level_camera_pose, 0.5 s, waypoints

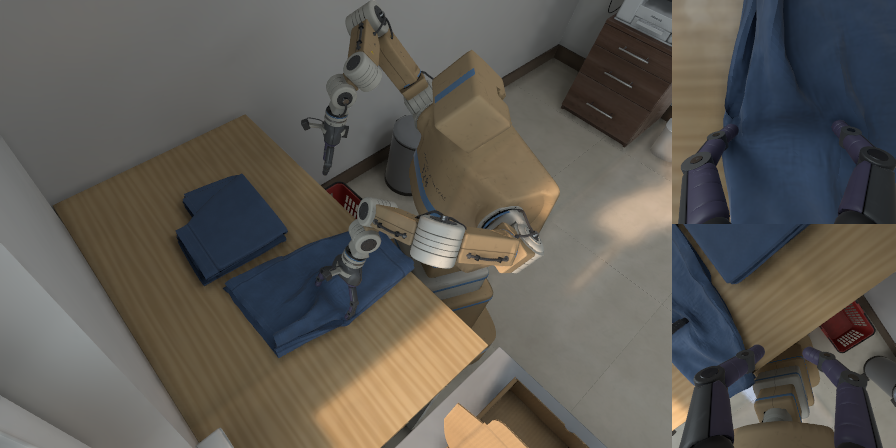R 14 976 941, -14 99 -10, 1 11 99, 44, tips 0 -31 146, 0 30 147. L 43 1139 596, -28 93 -25, -63 1 77, 110, tips 0 64 145, 0 -62 146. Base. Camera 1157, 4 80 60, 100 -4 0
R503744485486599490501511599044t500500500i500500500 L511785399472593475437501577110t500500500i500500500 B500500500

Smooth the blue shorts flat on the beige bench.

R503744485486599490501511599045t500501500 L510785400472593475437501577126t500509500i500488499
